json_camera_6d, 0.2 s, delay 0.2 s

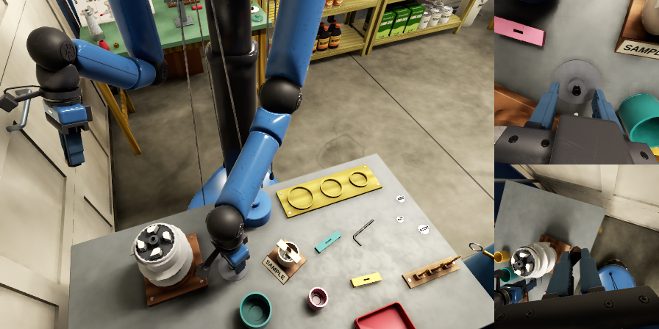R -382 -18 640, -10 87 47, -74 -39 56, 15. L -40 257 778, 3 60 80, 66 59 -47, 51. Base. Camera 1620, -3 -60 -80
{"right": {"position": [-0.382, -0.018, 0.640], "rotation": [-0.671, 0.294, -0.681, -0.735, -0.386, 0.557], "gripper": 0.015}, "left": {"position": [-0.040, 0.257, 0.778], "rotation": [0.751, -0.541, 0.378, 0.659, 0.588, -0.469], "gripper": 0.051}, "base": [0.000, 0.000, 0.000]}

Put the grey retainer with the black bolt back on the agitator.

{"right": {"position": [-0.382, -0.018, 0.640], "rotation": [-0.671, 0.294, -0.681, -0.735, -0.386, 0.557], "gripper": 0.010}, "left": {"position": [-0.039, 0.273, 0.800], "rotation": [0.746, -0.544, 0.385, 0.665, 0.576, -0.474], "gripper": 0.051}, "base": [0.000, 0.000, 0.000]}
